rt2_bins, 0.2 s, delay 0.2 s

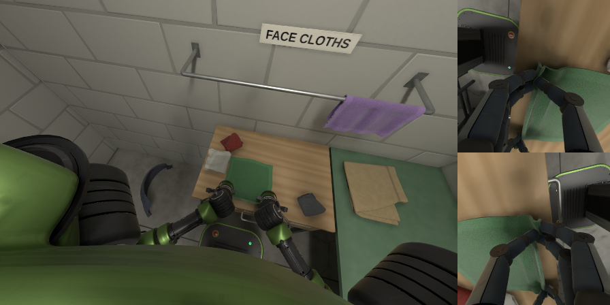R 301 -103 830, 8 0 -100, -99 10 -8, 0, tips 0 0 143, 12 17 143, -12 9 149. L 301 81 827, 6 1 -100, 99 10 6, 0, tips 0 9 145, 12 -4 146, -12 -5 147. Base. Head 14 60. Camera 95 16 1638, 49 12 -87, 24 -97 0

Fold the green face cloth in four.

0 129 128 129 128 128 129 255 128 128 128 128 128 128 128 128 128 128 128 128 128 128 128 255 128 128 128 128 128 128 128 128 128 128 128 128 128 128
